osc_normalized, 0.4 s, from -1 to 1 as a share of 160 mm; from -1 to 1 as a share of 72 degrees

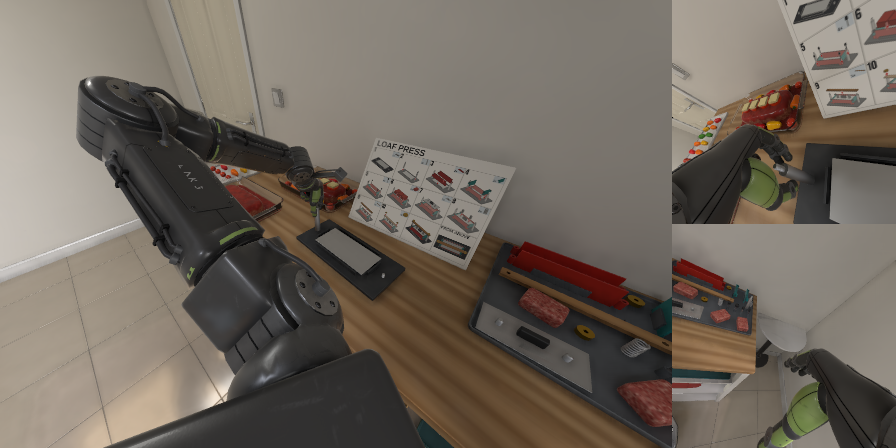R 279 -286 365, 0 0 -100, 100 0 0, 96, tips 15 -12 123, 21 106 124, 4 106 125, -13 107 122, -28 104 102. L 185 677 99, -1 1 -100, -45 -89 -1, 25, tips 15 -27 124, 24 -67 126, 6 -67 125, -10 -41 66, -21 -39 59. Base. Head 71 37. Camera 47 83 501, 26 75 -60, 94 -33 0

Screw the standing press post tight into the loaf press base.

[0.000, 0.000, 0.000, 0.000, 0.000, 0.000, -1.00, 0.000, 0.000, 0.000, 0.000, 0.000, 0.000, 0.000, 0.000, 0.000, 0.000, 0.000, 0.000, 0.000, 0.000, 0.000, -0.004, -0.012, 0.004, 0.001, -0.008, 0.578, 0.47, 0.000, 0.000, 0.000, 0.000, 0.000, 0.000, 0.000, 0.000, 0.000, 0.000, 0.000, 0.000, 0.000, 0.000, 0.000, 0.000, 0.000, 0.000, 0.000, 0.000]
